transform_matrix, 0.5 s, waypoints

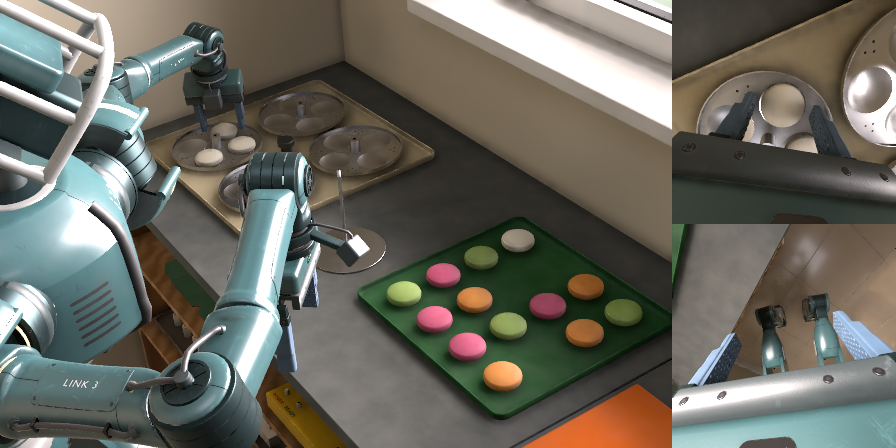R 353 0 994, 0 0 -100, 0 -100 0, 110. L -17 848 797, -4 26 -97, 99 17 1, 64. Base. Camera 668 -983 1824, -21 81 -55, 98 19 -9
right matrix: 1.000 -0.001 0.000 0.353 -0.001 -1.000 0.000 0.000 0.000 0.000 -1.000 0.994; gripper: 0.110
left matrix: -0.164 0.986 -0.036 -0.017 0.952 0.167 0.256 0.848 0.258 0.008 -0.966 0.797; gripper: 0.064
base: 0.000 0.000 0.000

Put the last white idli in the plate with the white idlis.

right matrix: 1.000 -0.001 0.000 0.353 -0.001 -1.000 0.001 -0.001 0.000 -0.001 -1.000 0.994
left matrix: -0.059 0.998 -0.010 0.059 0.967 0.060 0.247 0.807 0.247 0.005 -0.969 0.829
